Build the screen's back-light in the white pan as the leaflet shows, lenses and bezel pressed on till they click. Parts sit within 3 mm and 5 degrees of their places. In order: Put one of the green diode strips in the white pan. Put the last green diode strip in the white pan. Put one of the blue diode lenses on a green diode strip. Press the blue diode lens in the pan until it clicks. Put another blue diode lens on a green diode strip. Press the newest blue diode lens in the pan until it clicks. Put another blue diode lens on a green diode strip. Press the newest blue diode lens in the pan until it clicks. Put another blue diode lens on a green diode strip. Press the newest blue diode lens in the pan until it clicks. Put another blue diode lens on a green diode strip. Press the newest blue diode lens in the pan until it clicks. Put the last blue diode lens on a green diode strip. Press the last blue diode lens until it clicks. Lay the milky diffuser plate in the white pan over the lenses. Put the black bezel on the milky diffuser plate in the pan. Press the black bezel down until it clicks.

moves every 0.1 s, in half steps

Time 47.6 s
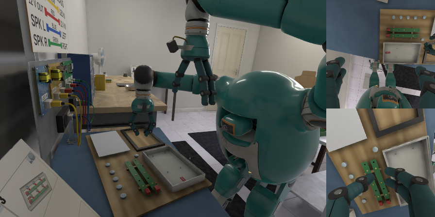C516 R479574414501600500595499530019t500479646i512515647m488515647e480527488 L516521367500600500451500587126t500575645i512426647m488426647e569485319

R483516480499464502500t500504500i500499500m500499500 L500476500
R488512484499468502500t500507498i500496499m500496499 L500478500e505484510
R491508489500474500500t500513495i500491497m500491497 L500480500e507480511
R495504494500486500500t500501501i500502501m500502501 L500486500
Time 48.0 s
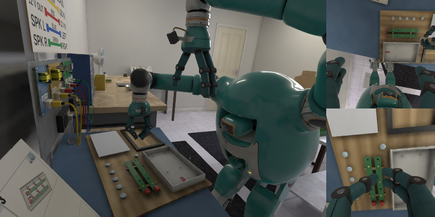C516 R477576411500600500587500550001t500490642i512508644m488508644e480529485 L516516367500600500451500587126t500575645i512426647m488426647e570482321

hold
Ri500506502
R500500500500500500500
R501502498
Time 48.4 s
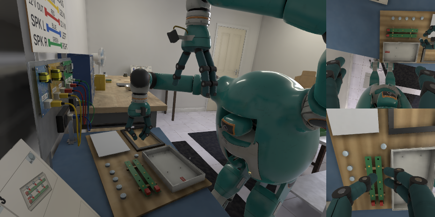C516 R477576410500600500586500551011t500485646i512514646m488514647e480529484 L516516367500600500451500587126t500575645i512426647m488426647e570482321

R505510489
R512522476
R518534464
R522544455
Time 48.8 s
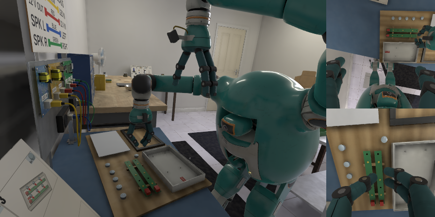C516 R480582404500600500586500551012t500485646i512514646m488514647e479532480 L516516367500600500451501587126t500575645i512426647m488426647e570482321

R527550446
R528554444
R526548449
R521540458
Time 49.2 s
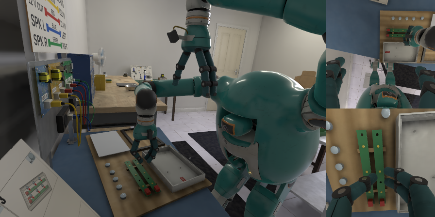C516 R485593393500600501586500551012t500485646i512514646m488514647e479539469 L516516367500600500451501587126t500575645i512426647m488426647e570482321

R516530467
R509522478500498500500
R505510489
hold
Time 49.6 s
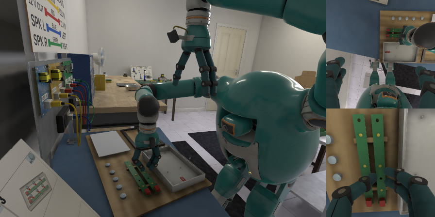C516 R487596389500600501586499551012t500485646i512514646m488514647e480542463 L516516367500600500451501587126t500575645i512426647m488426647e570482321

R500500500
hold
R500502500
R500510500e499498504
R500520500
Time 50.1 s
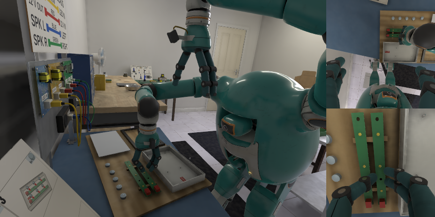C516 R487598389500600501586500551012t500485646i512514646m488514647e480542463 L516516367500600500451501587126t500575645i512426647m488426647e570482321

R499522502
R500520500498500499500
R500516500
R500510500
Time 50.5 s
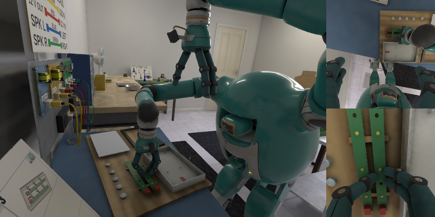C516 R487602389500600500586500551012t500485646i512514646m488514647e480544464 L516516367500600500451500587126t500575645i512426647m488426647e570482321

R500504500
R500502500
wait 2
Rt500505500i500495500m500495500
hold
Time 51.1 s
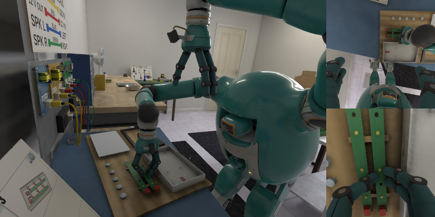C516 R487602389500600500586500551009t500487646i512513647m488513647e480544464 L516516367500600500451501587126t500575645i512426647m488426647e570482321

Rt500505500m500494500
Rt500506500i500498500m500494500
Rt500502499m500498499
Rt500505498i500496499m500496498
Rt500507496i500494497m500494496
Rm500493497
hold
